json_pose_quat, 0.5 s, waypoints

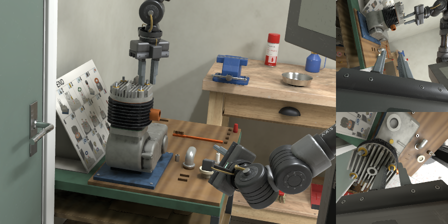R 582 -183 1111, 0 0 -100, -98 -22 0, 28. L 536 225 1031, 1 -100 -9, -53 -8 84, 30. Base. Camera 1110 1360 1542, -35 -89 -31, -94 34 8
{"right": {"position": [0.582, -0.183, 1.111], "rotation": [0.001, 0.781, -0.624, 0.001], "gripper": 0.028}, "left": {"position": [0.536, 0.225, 1.031], "rotation": [0.648, 0.710, -0.200, 0.189], "gripper": 0.030}, "base": [0.000, 0.000, 0.000]}

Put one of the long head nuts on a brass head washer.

{"right": {"position": [0.570, -0.187, 1.134], "rotation": [0.001, 0.758, -0.652, 0.001]}, "left": {"position": [0.537, 0.225, 1.031]}}
